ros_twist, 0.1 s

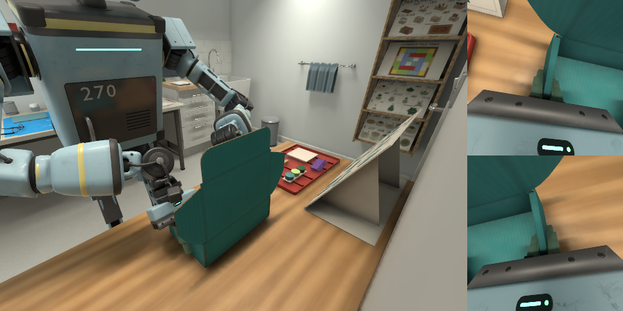R 540 -54 26, 56 -1 -83, -1 -100 1, 10. L 541 171 28, 57 1 -82, -1 -100 -1, 10. Base. Camera 854 -231 442, -63 63 -45, 71 71 1

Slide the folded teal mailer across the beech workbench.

right_twist: {linear: {x: 0.006, y: 0.005, z: 0.003}, angular: {x: 0.00, y: 0.00, z: 0.00}}
right_gripper: {position: 0.008}
left_twist: {linear: {x: 0.005, y: 0.002, z: 0.000}, angular: {x: 0.00, y: 0.00, z: 0.00}}
left_gripper: {position: 0.008}
cmd_vel: {linear: {x: 0.000, y: 0.000}, angular: {z: 0.00}}
